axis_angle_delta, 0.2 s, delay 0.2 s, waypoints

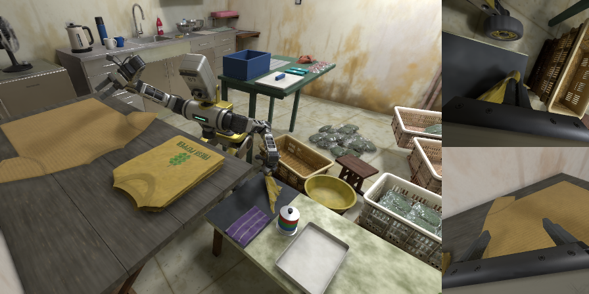R 515 -226 640, 81 -35 -46, -39 -92 1, 110. L -48 382 48, -33 -23 -92, -94 20 29, 3. Base. Camera 1018 773 1003, -68 -47 -56, -56 83 -2

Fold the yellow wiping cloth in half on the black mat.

right position: 0.0 0.0 0.0
left position: -0.4 -0.3 0.1; rotation: 0.15 -0.34 -0.93 0.2; gripper: 0.6
base: 0.0 0.0 0.0
